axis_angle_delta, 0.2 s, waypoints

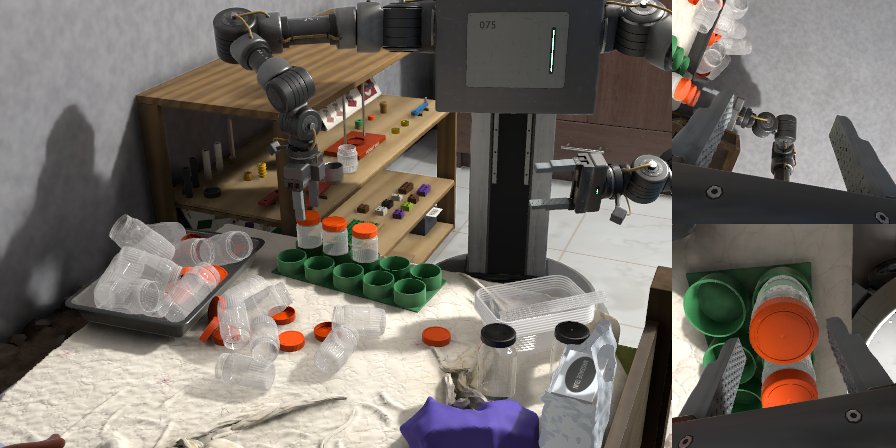R 309 -450 124, -1 2 -100, -98 21 1, 64. L 468 55 268, 26 -97 0, 22 6 97, 76. Base. Camera 1983 2 923, -88 -20 -44, -20 98 -5

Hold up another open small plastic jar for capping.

right position: 0.0 0.0 2.9; rotation: -0.82 -0.57 -0.01 0.8
left position: 0.0 0.0 0.0; rotation: 0.37 -0.93 0.04 0.6
base: 0.0 0.0 0.0
